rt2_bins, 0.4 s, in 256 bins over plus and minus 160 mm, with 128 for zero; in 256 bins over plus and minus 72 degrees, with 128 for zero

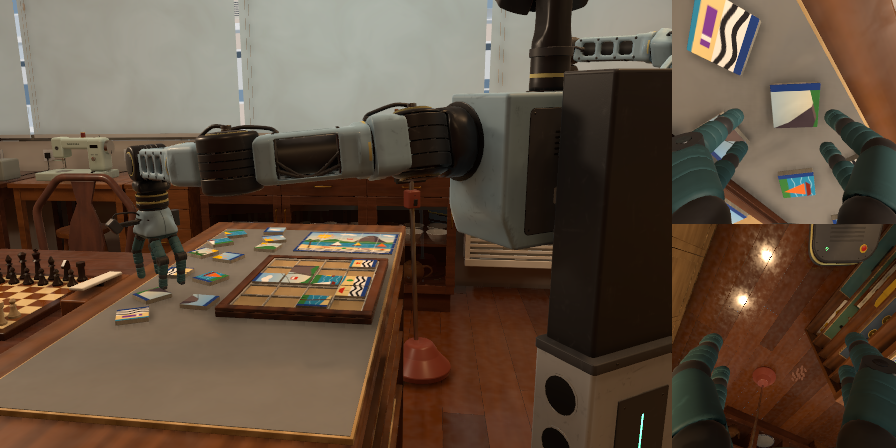R 413 -410 266, 0 0 -100, 0 100 0, 112, tips 19 -66 131, 19 66 131, -19 66 131, -19 -66 131. L 467 567 57, 0 -2 -100, 95 31 -1, 75, tips 19 46 131, 19 -46 131, -19 -46 131, -19 46 131. Base. Camera -648 709 397, 88 -41 -22, -43 -90 -2

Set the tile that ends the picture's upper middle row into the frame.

0 128 128 128 128 128 128 0 128 128 128 128 128 128 128 128 128 128 128 128 130 136 126 128 128 130 83 128 128 128 128 128 128 128 128 128 128 128 128 128 128 128
